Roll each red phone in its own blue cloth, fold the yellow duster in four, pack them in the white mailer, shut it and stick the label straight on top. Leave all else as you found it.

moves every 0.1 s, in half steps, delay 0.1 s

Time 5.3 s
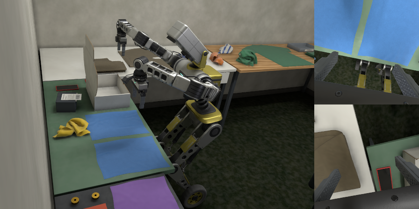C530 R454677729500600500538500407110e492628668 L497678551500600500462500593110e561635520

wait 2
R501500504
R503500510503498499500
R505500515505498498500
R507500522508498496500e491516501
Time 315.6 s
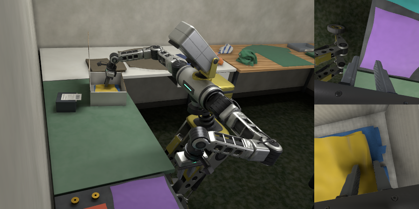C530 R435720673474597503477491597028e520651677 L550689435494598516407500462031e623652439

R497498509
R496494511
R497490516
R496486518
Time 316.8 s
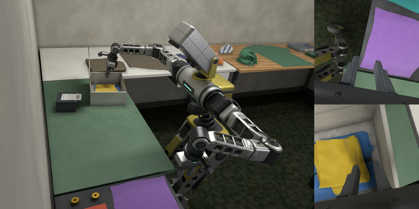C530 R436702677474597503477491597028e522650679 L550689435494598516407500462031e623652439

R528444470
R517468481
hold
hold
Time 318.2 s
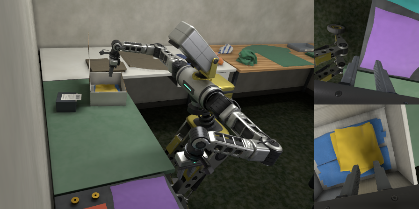C530 R445697664485599503484495598025e523649679 L550689435494598516407500462031e623652439

R524534451497512478500
R522534457499510480500
R517538466498508487500
R512540479498506493500
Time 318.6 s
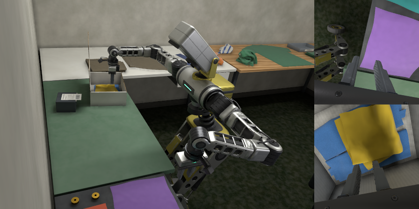C530 R450705654502600501492499600025e517651676 L550689435494598516407500462031e623652439

R506542489
R502540494498500499500
R502540494
R502532494
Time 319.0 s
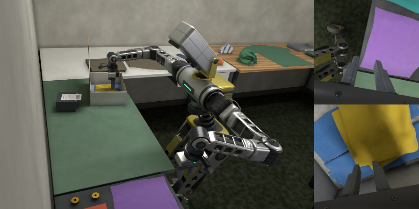C530 R452714651505600500495500600025e516652675 L550689435494598516407500462031e623652439

R501522496
R501512498
hold
hold
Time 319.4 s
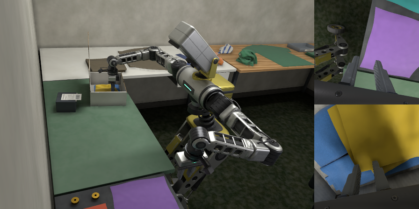C530 R452719650505600500495500600025e516653675 L550689435494598516407500462031e623652439

hold
R500510500504500501500
R500518500506500500500
R500518500
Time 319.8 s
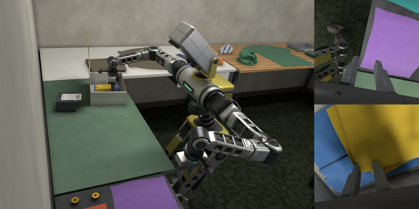C530 R452721650505600502495499600025e515653675 L550689435494598516407500462031e623652439

R499512502
hold
R500502500
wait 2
R500502500
hold
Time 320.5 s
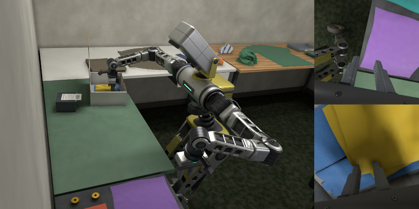C530 R452723650505600503495498600025e515653675 L550689435494598516407500462031e623652439

R500502500
hold
R500502500
hold
R500502500500500500493
R499502502
R501502504500500500497
R501502504
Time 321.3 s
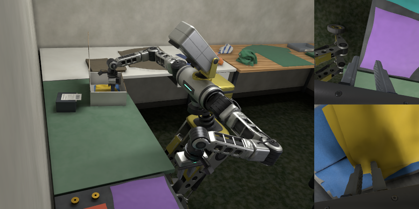C530 R452723650505600503495497600018e515653675 L550689435494598516407500462031e623652439

R501502504500500500495
R500502506
R499502508500500500497
R499502508
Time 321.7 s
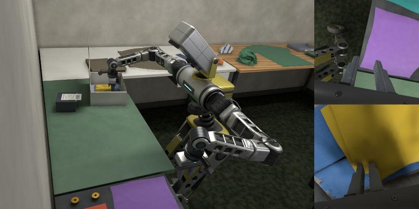C530 R452723651505600503495498600010e515653675 L550689435494598516407500462031e623652439

R500502506500500500497
R500502506
R500502506500500500506
hold
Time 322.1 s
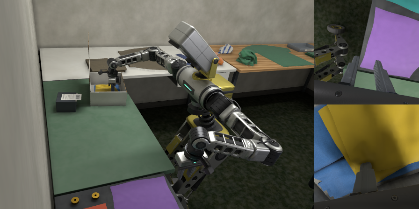C530 R452723652505600502494498600000e515653675 L550689435494598516407500462031e623652439

hold
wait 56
R499496502
R499490502
R501488503
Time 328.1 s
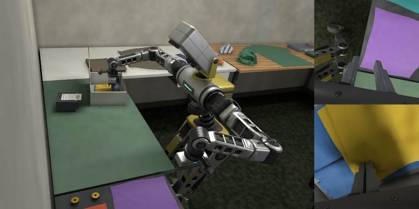C530 R452723652505600502494498600002e515653675 L550689435494598516407500462031e623652439

R504486501500500500495
R504486501
R502488501
R502492501
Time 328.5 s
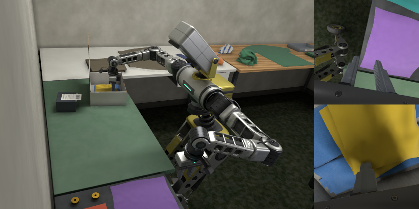C530 R452720653505600502494498600000e516652676 L550689435494598516407500462031e623652439

R500496500
hold
hold
R501500498500494500500
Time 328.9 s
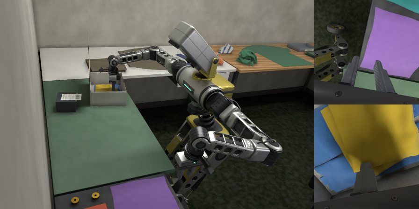C530 R452719653505600502494498600000e517652676 L550689435494598516407500462031e623652439

R501500498500486500510
R499500497500476500507
R499498496498468499508
R499498496498466499500
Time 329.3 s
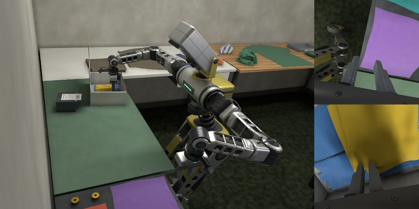C530 R452719652504600503481498598004e517652676 L550689435494598516407500462031e623652439

R501498496498466499503
R501500496498464499500
R499500496498466499503
R499498496500466500500
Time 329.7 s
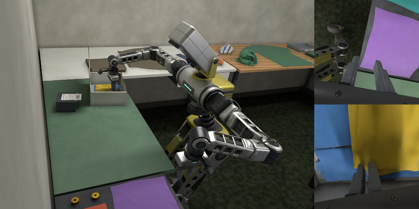C530 R452718651504600502456500590011e517652676 L550689435494598516407500462031e623652439

R499498496500466500503
R500498494498466499500
R500498494498466499500
R501498496498466499500
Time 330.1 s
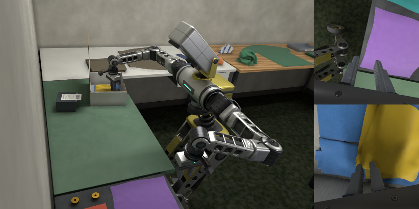C530 R452718650504600503434500575014e516652676 L550689435494598516407500462031e623652439

R501498496498466499505
R499498496497466501500
R499500496498466499500
R499500496498466499500
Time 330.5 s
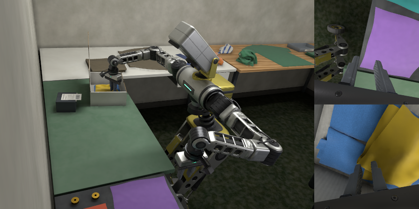C530 R452718649503600502417501556019e517652676 L550689435494598516407500462031e623652439

R499498496498466499505
R499498496498466499500
R500498494498466499500
R500498494498466499500
